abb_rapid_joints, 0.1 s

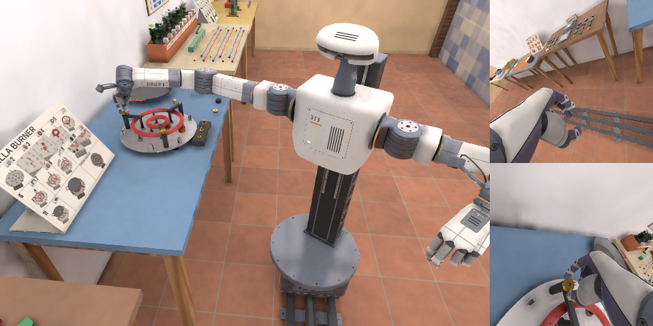R joints 89 86 -78 47 49 -82 64, 330 -886 116, 0 1 -100, -25 -97 0, 5, tips 5 32 125, 24 61 126, 7 43 71, -10 40 63, -21 39 56. L joints 81 95 -53 116 102 -78 5, 420 410 223, 0 -1 -100, -94 34 0, 25, tips 15 -27 124, 24 -67 126, 7 -67 126, -10 -40 66, -21 -40 60. Torso joints 564. Base. Camera 1008 308 819, -62 -47 -63, -59 80 -1
T_ROB_R: MoveAbsJ [89.0,86.2,-77.5,46.7,48.9,-82.2,64.2], vmax, fine, tool0;
T_ROB_R: g_MoveTo 5.0;
T_ROB_R: Set_thumb [4.6,32.1,124.6];
T_ROB_R: Set_index [24.1,61.0,125.6];
T_ROB_R: Set_middle [6.7,43.3,71.3];
T_ROB_R: Set_ring [-9.6,40.4,62.9];
T_ROB_R: Set_little [-21.0,39.3,56.5];
T_ROB_L: MoveAbsJ [81.3,95.0,-52.8,116.5,101.8,-78.0,4.9], vmax, fine, tool0;
T_ROB_L: g_MoveTo 25.0;
T_ROB_L: Set_thumb [14.8,-26.7,124.3];
T_ROB_L: Set_index [23.8,-66.8,125.5];
T_ROB_L: Set_middle [6.8,-66.6,125.6];
T_ROB_L: Set_ring [-9.8,-39.9,66.0];
T_ROB_L: Set_little [-21.2,-39.5,59.5];
Set_torso [564.0];
Set_base [0.0,0.0,0.0];

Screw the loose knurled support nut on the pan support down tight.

T_ROB_R: MoveAbsJ [89.1,86.2,-77.5,46.8,48.9,-82.3,64.2], vmax, fine, tool0;
T_ROB_R: g_MoveTo 0.0;
T_ROB_R: Set_thumb [16.7,39.1,122.1];
T_ROB_R: Set_index [17.5,54.5,122.5];
T_ROB_R: Set_middle [6.6,43.3,71.3];
T_ROB_R: Set_ring [-9.7,40.5,62.2];
T_ROB_R: Set_little [-20.6,39.3,56.5];
T_ROB_L: MoveAbsJ [81.3,95.1,-52.8,116.5,101.8,-78.0,4.8], vmax, fine, tool0;
T_ROB_L: g_MoveTo 24.8;
T_ROB_L: Set_thumb [14.8,-26.4,124.5];
T_ROB_L: Set_ring [-9.8,-39.9,65.8];
T_ROB_L: Set_little [-21.5,-39.6,59.0];
